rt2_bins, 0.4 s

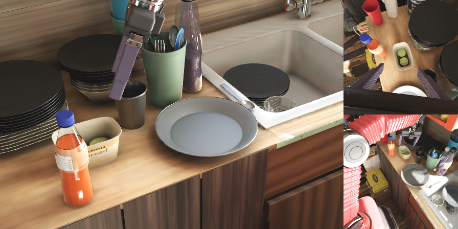R 571 316 1105, 9 37 -92, 90 -43 -9, 107. Camera -291 634 1642, 73 -37 -57, -47 -88 -3

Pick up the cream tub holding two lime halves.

0 149 142 89 141 110 181 42
